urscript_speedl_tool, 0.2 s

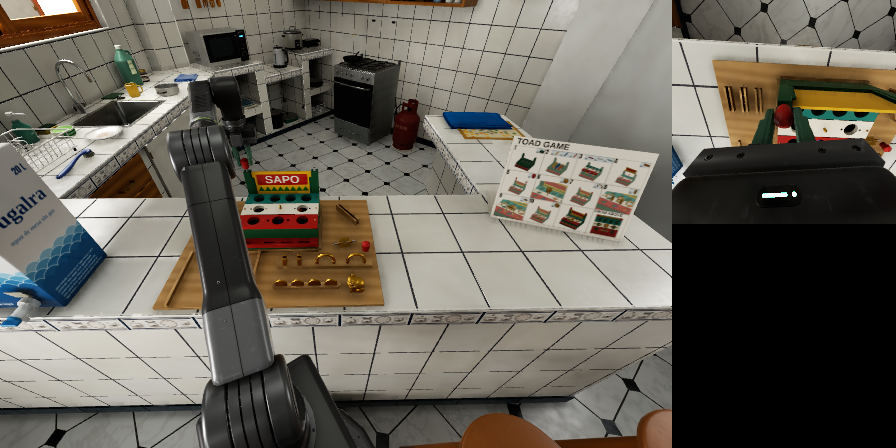R -312 457 820, 0 100 -1, 99 0 16, 27. Base. Head -32 42. Camera 675, 0 67 74, 100 0 0

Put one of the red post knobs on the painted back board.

speedl(in_tool([-0.003, 0.004, 0.021, 0.00, 0.00, 0.00]), a=5)
rq_move(255)
set_base([0.000, 0.000, 0.00])
set_head([0.00, 0.00])
